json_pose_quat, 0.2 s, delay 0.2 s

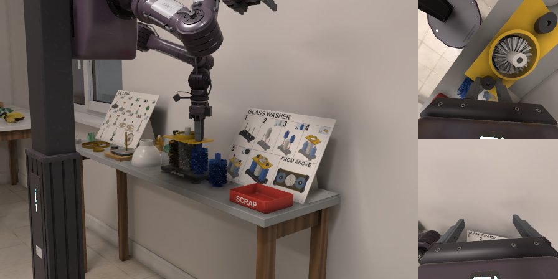R 474 -282 1357, 92 23 -32, 26 -96 5, 110. L 444 -22 908, 0 0 -100, 81 59 0, 34. Base. Camera -641 -1403 1221, 62 76 -18, 77 -63 1
{"right": {"position": [0.474, -0.282, 1.357], "rotation": [0.057, -0.804, -0.121, -0.579], "gripper": 0.110}, "left": {"position": [0.444, -0.022, 0.908], "rotation": [0.002, 0.455, 0.890, 0.001], "gripper": 0.034}, "base": [0.000, 0.000, 0.000]}

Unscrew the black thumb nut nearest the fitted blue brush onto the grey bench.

{"right": {"rotation": [0.056, -0.804, -0.122, -0.579]}, "left": {"position": [0.445, -0.022, 0.916], "rotation": [0.001, 0.487, 0.873, 0.001], "gripper": 0.038}}
